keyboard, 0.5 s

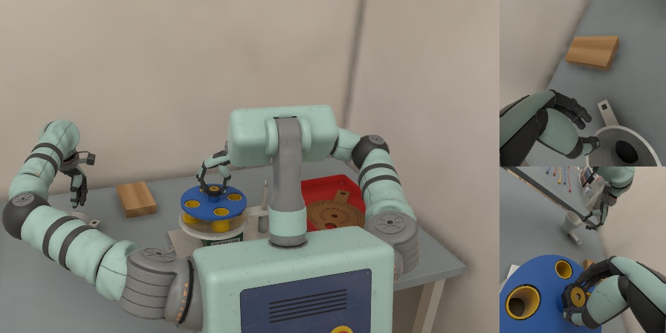R -60 646 1132, 0 100 0, -97 0 25, 34, tips 14 16 104, 21 62 105, 6 63 105. L -417 706 1133, 0 93 -37, 0 -37 -93, 22, tips 13 -23 104, 20 -57 105, 5 -56 105. Base. Camera 812, 2 45 89, 100 -5 0

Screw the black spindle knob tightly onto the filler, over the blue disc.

R> e12 x16 thumb 2 21 -12 index -1 -11 -4 middle -1 -10 -5 L> x1
